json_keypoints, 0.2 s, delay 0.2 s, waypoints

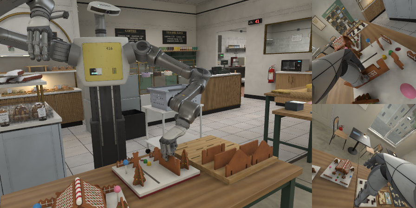R 603 -200 1323, 0 0 -100, 100 0 0, 104, tips 9 -10 133, 25 112 135, 7 113 135, -11 113 131. L 587 243 874, 3 -4 -100, -36 93 -4, 0, tips 17 -39 134, 17 -60 135, 7 -49 68, -11 -47 60. Base. Camera 1492 -14 1298, -96 22 -19, 23 97 -4
{"right": {"points": [602.8, -199.8, 1442.9, 540.7, -200.0, 1323.0, 664.4, -200.0, 1322.8], "thumb": [8.8, -10.0, 133.1], "index": [24.9, 112.2, 134.9], "middle": [6.5, 112.7, 135.3], "ring": [-11.4, 113.1, 131.3]}, "left": {"points": [583.1, 247.6, 993.9, 583.1, 252.6, 873.6, 590.4, 234.0, 874.5], "thumb": [16.7, -39.1, 133.9], "index": [17.5, -60.1, 135.4], "middle": [7.1, -48.6, 68.1], "ring": [-10.9, -46.7, 60.4]}, "base": [0.0, 0.0, 0.000]}

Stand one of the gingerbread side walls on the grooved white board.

{"right": {"points": [603.3, -199.7, 1442.6, 541.3, -199.8, 1322.7, 665.0, -199.8, 1322.6]}, "left": {"points": [583.3, 248.0, 993.4, 581.5, 257.6, 872.9, 592.3, 229.9, 874.2], "thumb": [15.5, -31.7, 133.9], "index": [16.5, -68.1, 135.3], "middle": [7.1, -49.6, 72.1], "ring": [-10.9, -44.7, 65.4]}, "base": [0.1, -0.1, 0.000]}
